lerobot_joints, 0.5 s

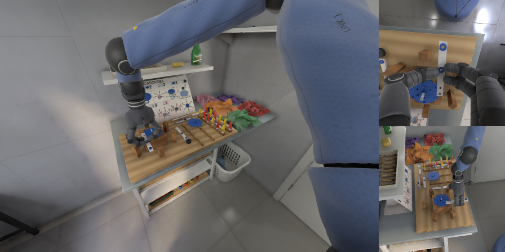R joints 129 11 -111 114 -62 29 82, 601 102 124, 0 0 -100, -38 93 0, 9, tips 0 -17 159, 15 14 160, -15 14 160. Torso joints 482. Base. Head -10 35. Camera 142 -18 515, 81 -14 -58, -17 -99 0
{"j1.pos": 128.9, "j2.pos": 10.7, "j3.pos": -111.0, "j4.pos": 114.3, "j5.pos": -61.9, "j6.pos": 29.3, "j7.pos": 81.6, "grip.pos": 6, "thumb_x.pos": 0.0, "thumb_y.pos": -17.2, "thumb_z.pos": 159.1, "index_x.pos": 15.2, "index_y.pos": 13.9, "index_z.pos": 160.3, "middle_x.pos": -15.2, "middle_y.pos": 13.7, "middle_z.pos": 160.5, "t1.pos": 481.9, "forward.pos": 0.0, "left.pos": 0.0, "turn_left.pos": 0.0, "pan.pos": -9.8, "tilt.pos": 34.9}

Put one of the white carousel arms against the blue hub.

{"j1.pos": 128.8, "j2.pos": 13.7, "j3.pos": -114.1, "j4.pos": 114.7, "j5.pos": -61.9, "j6.pos": 28.1, "j7.pos": 77.8, "grip.pos": 0, "thumb_x.pos": 0.0, "thumb_y.pos": -12.7, "thumb_z.pos": 156.3, "index_x.pos": 15.2, "index_y.pos": 10.7, "index_z.pos": 159.0, "middle_x.pos": -15.2, "middle_y.pos": 9.0, "middle_z.pos": 158.4, "t1.pos": 482.2, "forward.pos": -0.1, "left.pos": 0.2, "turn_left.pos": 0.0, "pan.pos": -9.7, "tilt.pos": 35.0}
